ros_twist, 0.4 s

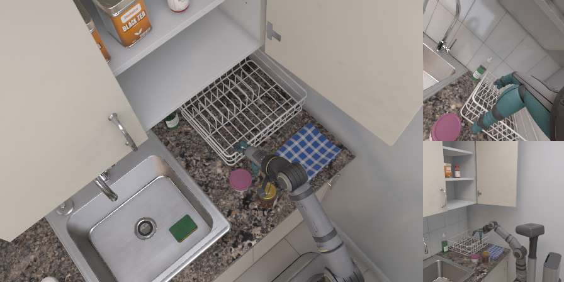R 503 -21 1142, 31 10 -94, 95 -5 31, 81, tips 13 -10 103, 18 89 104, 3 90 105. Camera 125 277 2341, 38 -20 -91, -63 -77 -9

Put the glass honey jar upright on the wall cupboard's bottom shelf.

twist: {linear: {x: 0.021, y: 0.000, z: -0.019}, angular: {x: 0.31, y: -0.61, z: -0.18}}
gripper: {position: 0.081}
thumb: {thumb_x: 0.000, thumb_y: 0.000, thumb_z: 0.000}
index: {index_x: 0.000, index_y: 0.000, index_z: 0.000}
middle: {middle_x: 0.000, middle_y: 0.000, middle_z: 0.000}
